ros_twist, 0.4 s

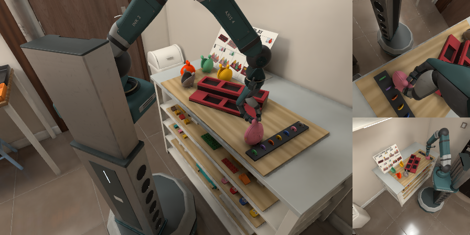R 211 -476 922, -19 -57 -80, 25 76 -60, 17, tips 15 30 124, 21 63 125, 4 62 125. Base. Camera -429 -508 1440, 67 39 -63, 44 -89 -9

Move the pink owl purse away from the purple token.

twist: {linear: {x: 0.000, y: 0.000, z: 0.000}, angular: {x: 0.00, y: 0.00, z: 0.00}}
gripper: {position: 0.000}
thumb: {thumb_x: 0.003, thumb_y: 0.009, thumb_z: -0.004}
index: {index_x: 0.000, index_y: -0.007, index_z: -0.004}
middle: {middle_x: 0.000, middle_y: 0.000, middle_z: -0.004}
cmd_vel: {linear: {x: 0.000, y: 0.000}, angular: {z: 0.000}}
